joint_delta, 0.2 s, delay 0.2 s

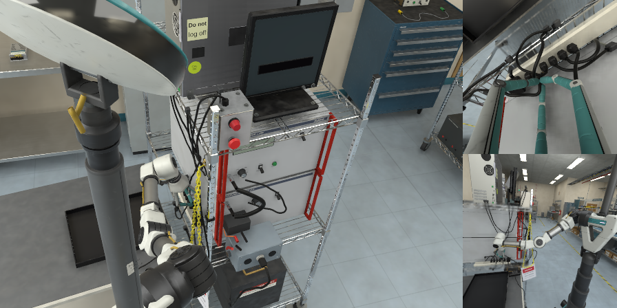R joints 47 12 40 44 -44 -83 51, 534 -653 117, -13 -37 -92, 11 -93 35, 5, tips 0 -8 197, 8 2 198, -5 9 198. Torso joints 530. Base. Camera -455 211 1608, 50 -55 -67, -70 -71 6

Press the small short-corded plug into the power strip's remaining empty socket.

R495499495498495504505502t500513496i481492492m516485492 B500500500
